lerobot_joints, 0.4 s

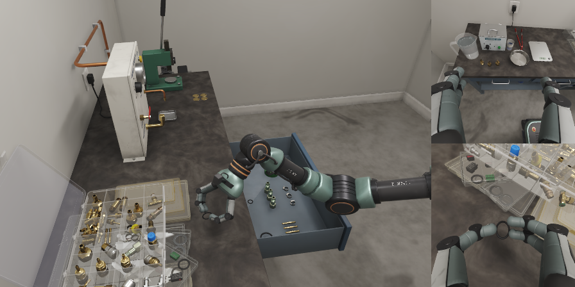R joints 54 25 72 -138 88 -131, 739 -349 229, 64 31 -70, 58 -80 18, 17, tips 0 -19 129, 12 14 130, -12 16 131. L joints 41 106 87 -70 83 -94, 441 575 517, 76 -6 -65, -5 -100 4, 126, tips 0 75 145, 12 -74 147, -12 -74 147. Torso joints 538. Camera 774 251 921, -9 -80 -59, -99 13 -3
{"right_j1.pos": 54.5, "right_j2.pos": 24.5, "right_j3.pos": 72.4, "right_j4.pos": -138.0, "right_j5.pos": 88.2, "right_j6.pos": -131.2, "right_grip.pos": 13, "right_thumb_x.pos": 0.0, "right_thumb_y.pos": -18.6, "right_thumb_z.pos": 129.5, "right_index_x.pos": 11.5, "right_index_y.pos": 14.2, "right_index_z.pos": 130.3, "right_middle_x.pos": -11.5, "right_middle_y.pos": 16.2, "right_middle_z.pos": 130.9, "left_j1.pos": 41.4, "left_j2.pos": 106.0, "left_j3.pos": 87.2, "left_j4.pos": -70.0, "left_j5.pos": 83.0, "left_j6.pos": -93.6, "left_grip.pos": 100, "left_thumb_x.pos": 0.0, "left_thumb_y.pos": 75.2, "left_thumb_z.pos": 145.4, "left_index_x.pos": 11.5, "left_index_y.pos": -74.1, "left_index_z.pos": 146.5, "left_middle_x.pos": -11.5, "left_middle_y.pos": -74.1, "left_middle_z.pos": 146.5, "t1.pos": 537.5}

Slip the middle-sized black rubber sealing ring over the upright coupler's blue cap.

{"right_j1.pos": 50.6, "right_j2.pos": 26.3, "right_j3.pos": 69.7, "right_j4.pos": -134.8, "right_j5.pos": 85.5, "right_j6.pos": -137.0, "right_grip.pos": 13, "right_thumb_x.pos": 0.0, "right_thumb_y.pos": -18.3, "right_thumb_z.pos": 128.7, "right_index_x.pos": 11.5, "right_index_y.pos": 14.1, "right_index_z.pos": 130.4, "right_middle_x.pos": -11.5, "right_middle_y.pos": 15.0, "right_middle_z.pos": 130.1, "left_j1.pos": 41.4, "left_j2.pos": 105.9, "left_j3.pos": 87.2, "left_j4.pos": -70.0, "left_j5.pos": 83.0, "left_j6.pos": -93.6, "left_grip.pos": 100, "left_thumb_x.pos": 0.0, "left_thumb_y.pos": 75.2, "left_thumb_z.pos": 145.4, "left_index_x.pos": 11.5, "left_index_y.pos": -74.1, "left_index_z.pos": 146.5, "left_middle_x.pos": -11.5, "left_middle_y.pos": -74.1, "left_middle_z.pos": 146.5, "t1.pos": 537.6}
